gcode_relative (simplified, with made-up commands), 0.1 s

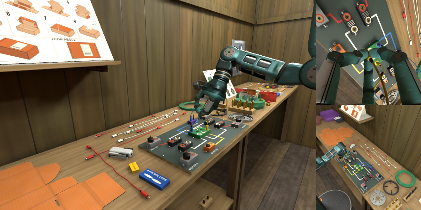R 385 76 167, 48 1 -88, 48 -84 25, 5, tips 0 -10 149, 9 5 150, -11 6 150. Base. Camera 19 689 396, 69 -68 -27, -71 -71 -3

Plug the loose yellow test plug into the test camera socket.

G91 G1 X0.0 Y0.0 Z0.0 A0.0 B0.0 C0.0 S31.5
M100 (thumb) 0.5 1.0 -1.0
M100 (index) 0.5 -1.5 -0.5
M100 (middle) -1.0 0.0 1.5
M100 (base) 0.6 0.0 0.0
